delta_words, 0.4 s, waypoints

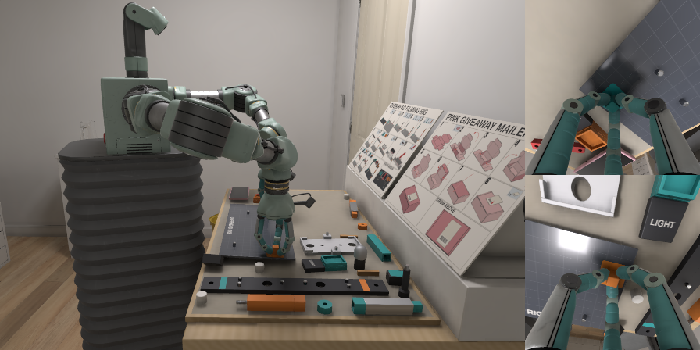R 38 413 852, 0 100 0, -26 0 -97, 12, tips 0 -13 146, 15 7 146, -11 6 145. L 35 420 1212, -1 100 -1, -26 -1 -97, 12, tips 0 13 146, 11 -6 145, -15 -5 146. Base. Camera 455, 0 25 97, 100 -1 0

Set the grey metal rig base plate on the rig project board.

R left 1 down 3 near 3 tipaway 0 open 4t500523486i469484477m527485479 L down 1 away 1 tipaway 0 open 4t500476486i472515476m532515477 B500500500
